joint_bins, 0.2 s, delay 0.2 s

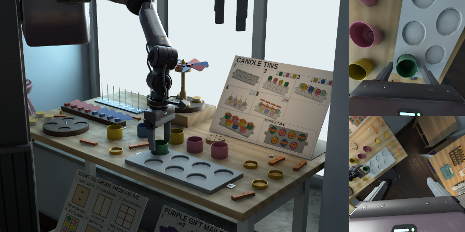R joints 0 138 -4 101 -74 46 106, 393 -473 494, 0 0 -100, 0 -100 0, 110. L joints 75 -2 -122 83 -57 -12 -56, 350 -44 46, 0 0 -100, -79 -62 -1, 74. Torso joints 895. Base. Camera -107 -1598 665, 30 90 -31, 95 -31 0

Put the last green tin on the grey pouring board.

128 128 128 128 128 128 128 255 147 145 134 156 120 134 136 173 128 128 128 128
